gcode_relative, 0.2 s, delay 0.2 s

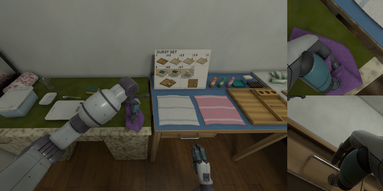R 465 -312 656, 97 1 -24, 24 0 97, 26, tips 21 35 153, 30 81 154, 5 81 154. L 619 61 763, -56 10 -82, -81 13 57, 23, tips 21 -36 153, 30 -80 154, 6 -79 154. Base. Head 0 46. Camera 216 0 1394, 70 0 -72, 0 -100 0

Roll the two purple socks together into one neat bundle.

T2 G91 G1 X15.6 Y-2.5 Z10.4 A-0.4 B-2.7 C0.0 S30.2
